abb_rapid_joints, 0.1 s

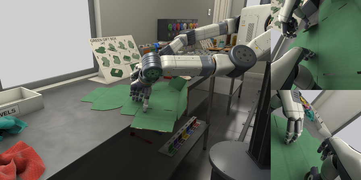R joints 77 -3 -95 57 27 -42 60, 717 154 56, 39 6 -92, 80 47 37, 26, tips 16 18 106, 16 75 107, 6 44 74, -10 40 66, -21 39 59. L joints 63 27 -32 36 78 -82 -90, 700 311 14, 16 1 -99, -18 98 -2, 96, tips 15 13 122, 21 -106 124, 4 -107 125, -12 -107 122, -28 -105 102. Torso joints 633. Base. Camera 712 1080 348, 2 -94 -33, -100 -1 -2
T_ROB_R: MoveAbsJ [77.5,-3.2,-95.2,57.2,26.7,-41.7,60.4], vmax, fine, tool0;
T_ROB_R: g_MoveTo 26.4;
T_ROB_R: Set_thumb [15.9,17.9,106.2];
T_ROB_R: Set_index [16.3,75.1,107.2];
T_ROB_R: Set_middle [5.9,43.6,74.4];
T_ROB_R: Set_ring [-9.9,40.3,65.8];
T_ROB_R: Set_little [-21.3,39.1,59.4];
T_ROB_L: MoveAbsJ [62.6,27.3,-32.0,35.8,78.3,-81.9,-89.8], vmax, fine, tool0;
T_ROB_L: g_MoveTo 96.0;
T_ROB_L: Set_thumb [15.3,13.0,122.1];
T_ROB_L: Set_index [21.1,-105.5,123.9];
T_ROB_L: Set_middle [4.1,-106.8,125.3];
T_ROB_L: Set_ring [-12.5,-106.9,121.6];
T_ROB_L: Set_little [-28.0,-104.7,102.0];
Set_torso [632.5];
Set_base [0.0,0.0,0.0];

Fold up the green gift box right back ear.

T_ROB_R: MoveAbsJ [80.5,-2.4,-92.7,59.4,30.8,-44.5,56.6], vmax, fine, tool0;
T_ROB_R: g_MoveTo 26.6;
T_ROB_R: Set_thumb [17.0,18.2,106.1];
T_ROB_R: Set_index [16.1,75.2,107.2];
T_ROB_R: Set_middle [5.9,44.1,74.2];
T_ROB_R: Set_ring [-10.2,40.1,66.6];
T_ROB_R: Set_little [-20.6,39.1,59.3];
T_ROB_L: MoveAbsJ [63.0,26.2,-32.4,32.8,78.0,-81.5,-91.2], vmax, fine, tool0;
T_ROB_L: g_MoveTo 89.2;
T_ROB_L: Set_thumb [17.6,7.4,123.2];
T_ROB_L: Set_index [21.7,-105.8,123.9];
T_ROB_L: Set_middle [5.1,-105.9,126.3];
T_ROB_L: Set_ring [-12.4,-106.5,121.5];
T_ROB_L: Set_little [-28.3,-104.3,102.8];
Set_torso [631.3];
